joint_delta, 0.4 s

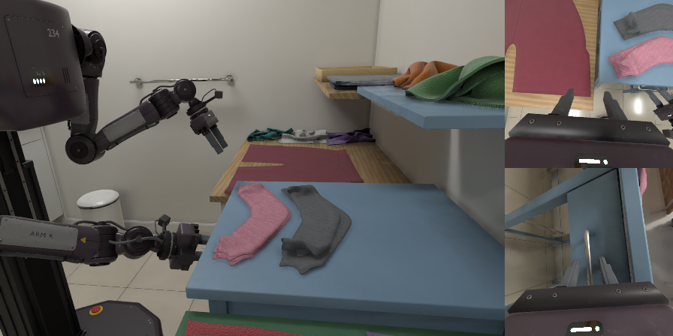R joints 18 27 -78 78 33 -9 -39, 506 -6 51, 83 44 -34, 38 0 92, 37. L joints -10 -8 9 131 13 -90 -26, 453 278 249, 50 -1 -87, -1 -100 0, 56. Torso joints 723. Base. Camera 697 -662 510, -14 93 -33, 99 14 -4

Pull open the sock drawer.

R500500500501500499499463
